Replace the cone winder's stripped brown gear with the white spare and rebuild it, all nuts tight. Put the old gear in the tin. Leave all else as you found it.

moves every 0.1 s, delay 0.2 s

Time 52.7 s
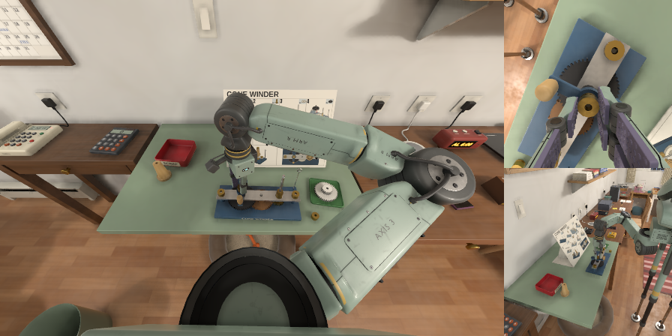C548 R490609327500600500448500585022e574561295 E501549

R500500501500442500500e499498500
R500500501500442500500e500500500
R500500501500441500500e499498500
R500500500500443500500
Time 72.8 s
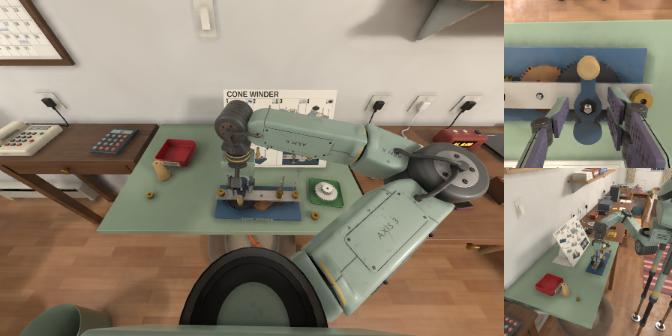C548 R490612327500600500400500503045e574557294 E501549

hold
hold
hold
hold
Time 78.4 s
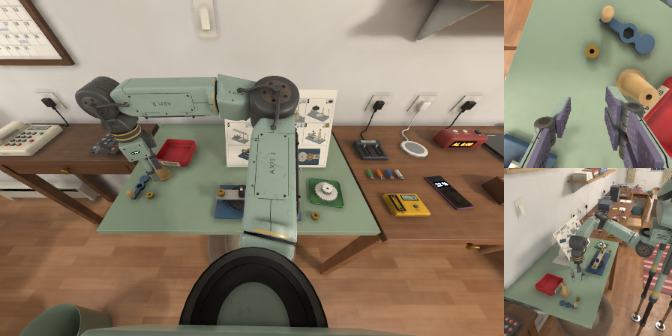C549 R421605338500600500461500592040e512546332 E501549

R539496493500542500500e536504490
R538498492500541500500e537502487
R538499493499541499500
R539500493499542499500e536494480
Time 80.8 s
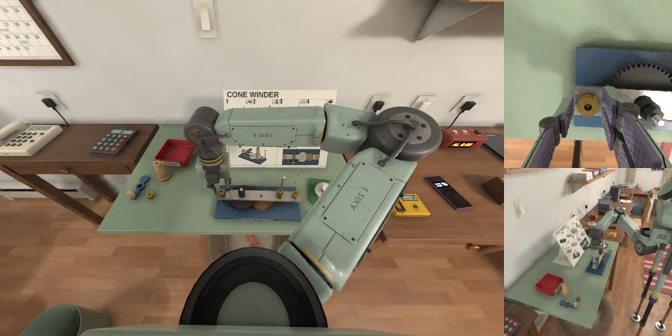C548 R473617327500600500600500502033e561550308 E501549

hold
hold
hold
hold
hold
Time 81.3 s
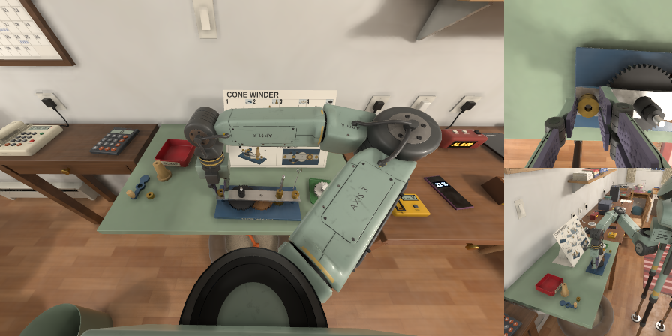C548 R473617327500600500600500502023e561550308 E501549

hold
hold
hold
hold
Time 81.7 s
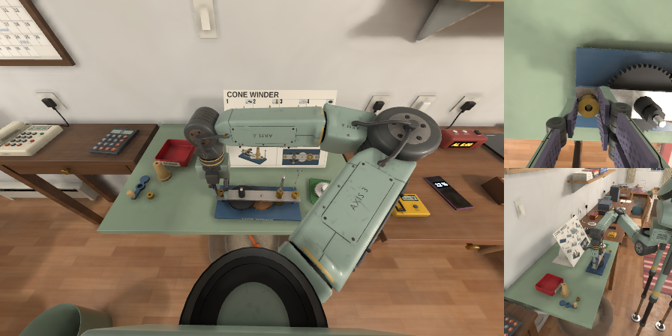C548 R473617327500600500600500502022e561550308 E501549

R500500500500476500500
R500500500500452500500
R501500500500443500500
R501500500500444500500e502524506
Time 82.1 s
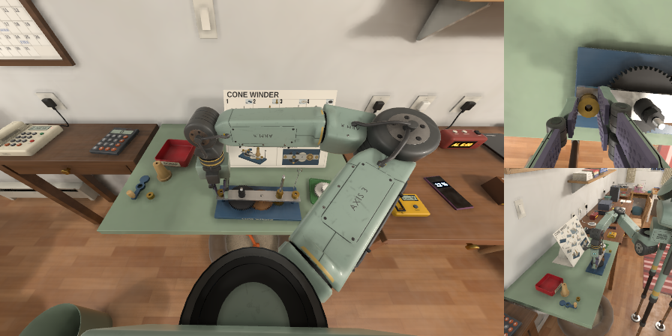C548 R473617327500600500599500515022e561551308 E501549

R501500500500442500500
R501500501500442500500
R501500501500443500500
R500500501500442500500
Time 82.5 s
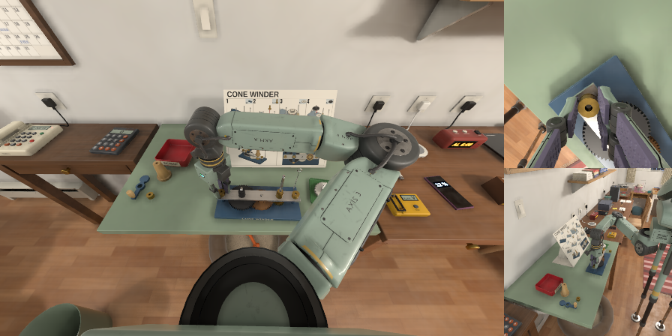C548 R473617327500600500553500585022e562560311 E501549

R500500501500443500500
R500500501500443500500e498506502
R500500501500442500500e500500500
R500500502500443500500
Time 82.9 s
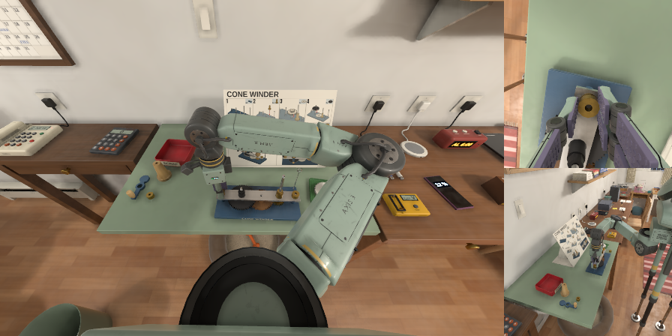C548 R473617327500600500472500596022e561568313 E501549

R500500502500443500500e501497499
R500500501500442500500e499494499
R499500501500443500500
R499500501500442500500e499500501
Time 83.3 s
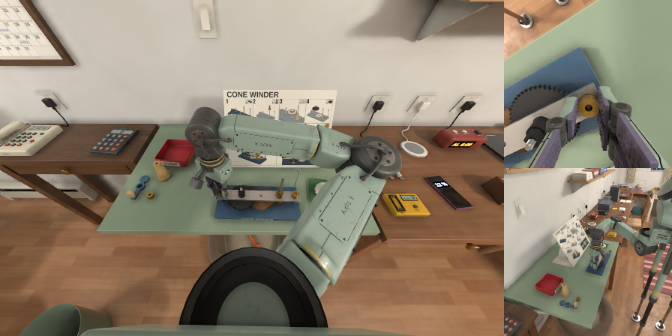C548 R473617327500600500409500541022e561568312 E501549

R499500501500443500500e499495500
R499500501500442500500
R499500501500442500500
R499499500500447500511
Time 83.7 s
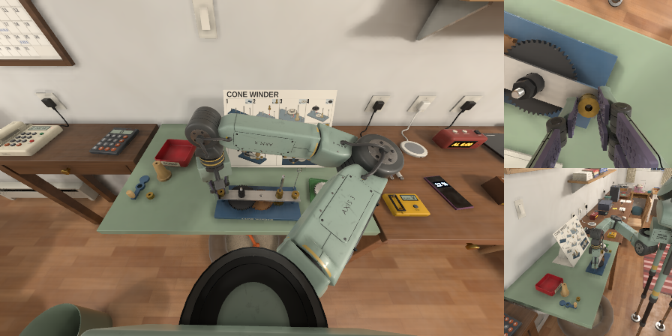C548 R473617327500600500409500458022e561568313 E501549

R499500500500467500500
R499500500500492500500
R500500500500523500500
R500500500500547500500
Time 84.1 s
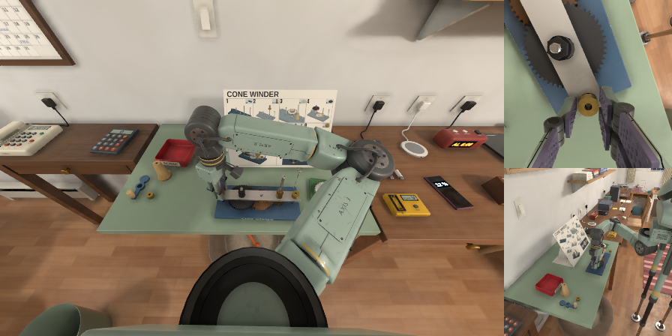C548 R473616327500600500458500409030e560572314 E501549

R500500500500556500500
R500500500500559500500
R500500500500559500500
R500500500500558500500
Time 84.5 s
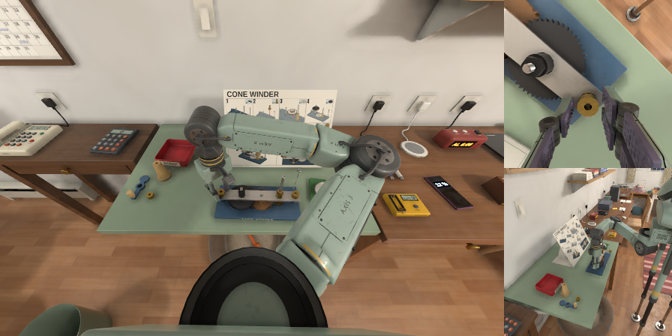C548 R473616327500600500416500445033e561568313 E501549

R500500500500558500500
R500500500501560500500
R500500500501560500500
R500499500500558500500
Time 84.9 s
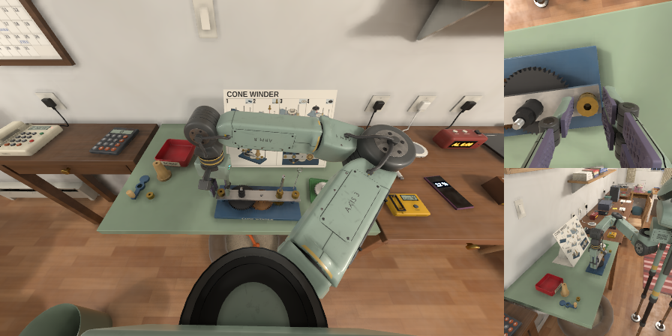C548 R473616328500600500404501529033e561560311 E501549

R500499500500559501500
R500500500500559501500
R500500500500560500500e500492497
R500500500500559500500e500495498
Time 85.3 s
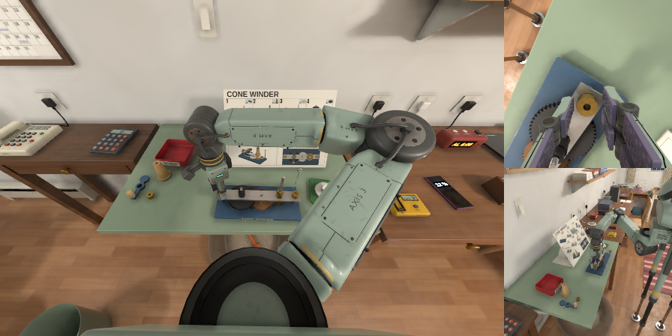C548 R473616328500600500461500592033e561551308 E501549

R500500500500558500500e501504501
R500500500500559500500
R500500500500559500500e500501500
R500500500500558500500e501501500
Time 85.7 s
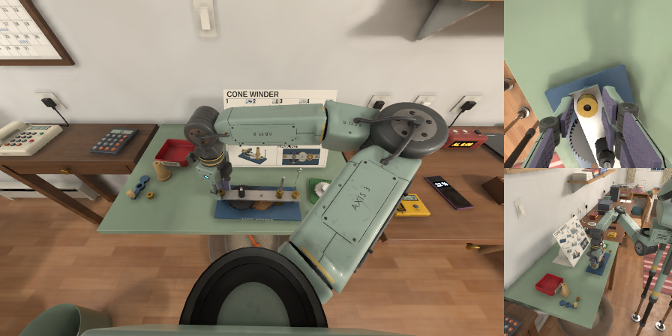C548 R473616328500600500547500588033e561548307 E501549

R500500500500558500500e502504501
R500500500500558500500e500500500
R500500500500558500500e500503501
R500500500500558499500e500500501
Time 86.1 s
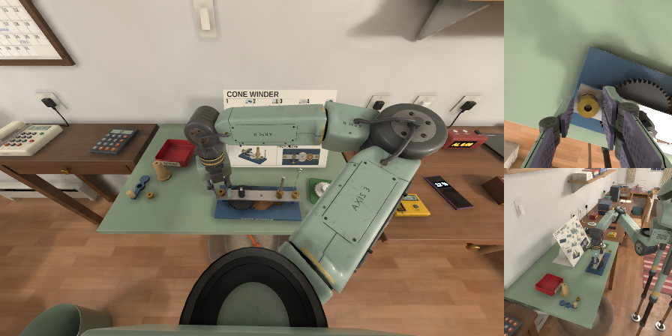C548 R473616328500600500598500519033e561548307 E501549

R500500500500560500500e500498499
R500500500500559500500e500499499
R500500500500558500500
R500500500500555500483e496484495
